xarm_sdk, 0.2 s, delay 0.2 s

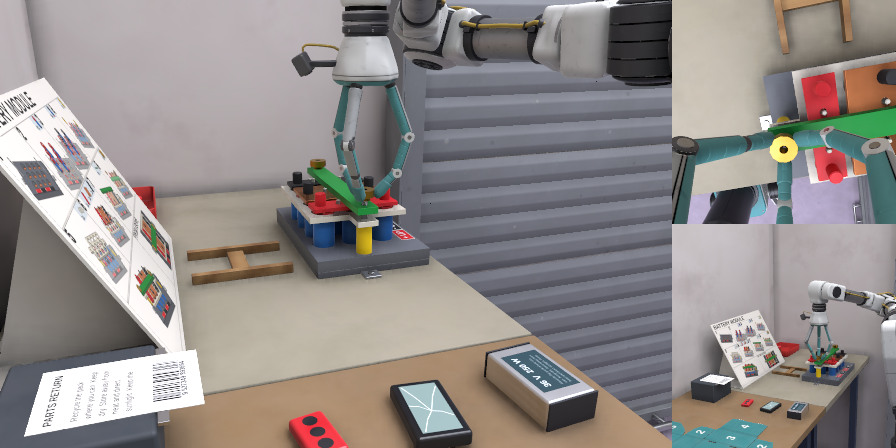R 421 -314 116, 0 0 -100, -67 -74 0, 21, tips 0 -17 198, 15 8 198, -14 9 198. Base. Camera 709 389 320, -31 -90 -31, -94 33 -1
arm.set_servo_cartesian([420.5, -314.1, 115.7, 179.7, 0.1, -42.3])
arm.set_gripper_position(103)
arm.move_thumb(0.0, -17.1, 197.7)
arm.move_index(14.8, 8.1, 198.0)
arm.move_middle(-14.3, 9.2, 198.2)
base.move(0.0, 0.0, 0.0)

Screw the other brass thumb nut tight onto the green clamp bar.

arm.set_servo_cartesian([421.0, -314.3, 114.1, 179.7, -0.3, -53.8])
arm.set_gripper_position(31)
arm.move_thumb(0.0, -4.4, 194.3)
arm.move_index(-3.3, -4.6, 190.0)
arm.move_middle(2.3, -0.1, 191.4)
base.move(-0.1, -0.1, 0.0)
